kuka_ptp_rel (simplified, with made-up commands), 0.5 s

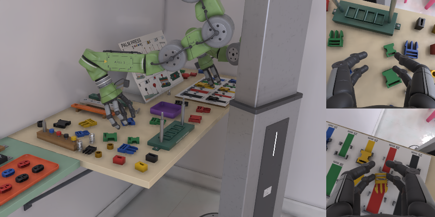R joints 4 -7 36 71 51 -165 -69, 386 -309 66, -37 -34 -87, -67 74 0, 23, tips 18 -19 147, 18 19 146, -18 21 147, -18 -20 147. L joints 36 -33 77 44 74 -165 -17, 262 333 68, -42 -29 -86, -56 83 0, 61, tips 19 39 147, 18 -38 147, -18 -38 146, -18 38 147. Torso joints 785. Base. Camera -838 1125 657, 69 -62 -37, -65 -76 4

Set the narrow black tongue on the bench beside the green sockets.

R: PTP_REL {A1 13.21, A2 -2.47, A3 0.95, A4 1.34, A5 -0.84, A6 0.85, A7 -1.31}
R: GRIP(25.7)
R: SET_index({index_x 0.0, index_y 1.0, index_z 0.0})
L: PTP_REL {A1 11.53, A2 19.73, A3 -9.48, A4 -13.00, A5 -10.36, A6 -0.21, A7 -18.00}
